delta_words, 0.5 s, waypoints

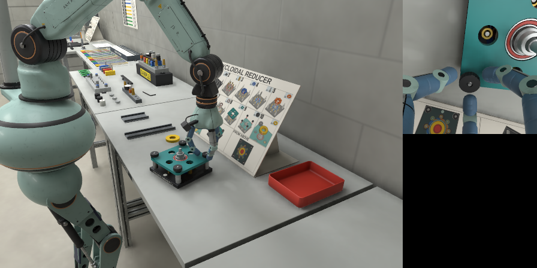R 13 434 812, -1 100 0, -36 0 93, 35, tips 0 -25 147, 22 13 146, -22 13 146. Base. Camera 1305, 0 42 91, 100 0 0

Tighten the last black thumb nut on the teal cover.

R right 0 ccw 36t500500500i500500500m500500500 B500499500
